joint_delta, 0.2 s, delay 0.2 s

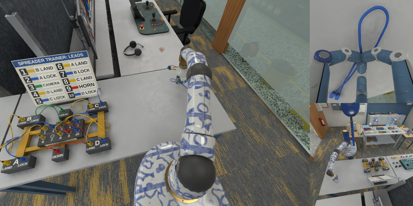R joints 24 73 14 44 -14 64 47, 665 -207 838, 1 0 -100, 50 -87 0, 0, tips 0 -8 133, 7 4 133, -7 5 133. Torso joints 571. Base. Camera 11 134 1585, 56 -13 -81, -23 -97 0

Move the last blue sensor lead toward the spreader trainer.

R504473500534502496502499t500509493i488493490m512492490 B500500500
